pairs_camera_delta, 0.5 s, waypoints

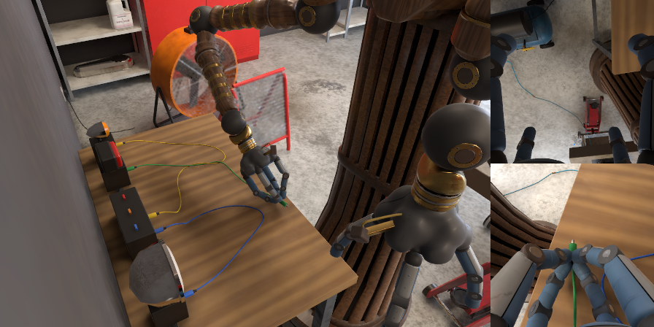R 108 108 1200, 52 85 4, -84 50 22, 7, tips 0 -13 177, 12 0 176, 1 13 177, -13 -2 177. L 264 186 625, 2 77 64, -89 -27 36, 195, tips 0 110 179, 110 0 179, 0 -110 179, -110 0 179. Camera 898, -1 -77 -63

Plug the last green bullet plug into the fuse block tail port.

R: position x=-41 y=+1 z=-18 rotation rx=-6.3 ry=+9.2 rz=+0.6 grip=-7 thumb thumb_x=+0 thumb_y=+2 thumb_z=-1 index index_x=-2 index_y=+0 index_z=-2 middle middle_x=-2 middle_y=-5 middle_z=-2 ring ring_x=+5 ring_y=+2 ring_z=-3 | L: position x=+0 y=+1 z=+0 rotation rx=+0.1 ry=+0.0 rz=+0.0
